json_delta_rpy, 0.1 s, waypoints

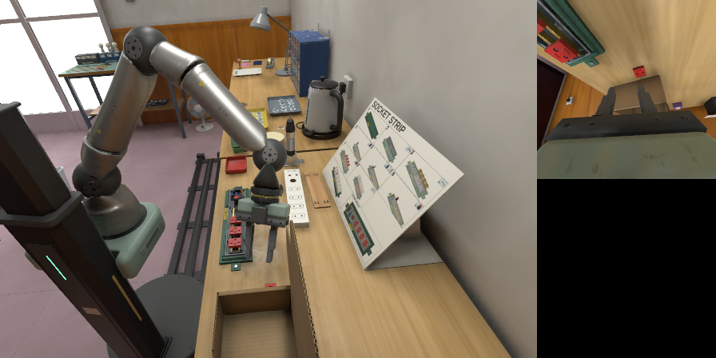R -115 -477 77, -57 8 -82, -13 -99 -1, 39. Base. Camera -508 -584 575, 80 15 -58, 14 -99 -6

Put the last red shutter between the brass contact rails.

{"arm": {"position": {"x": -37.6, "y": -26.9, "z": -14.2}, "rotation": {"roll": -0.5, "pitch": 0.1, "yaw": 19.7}}, "base": {"forward": 0.1, "left": 0.1, "turn_left": 0.0}}
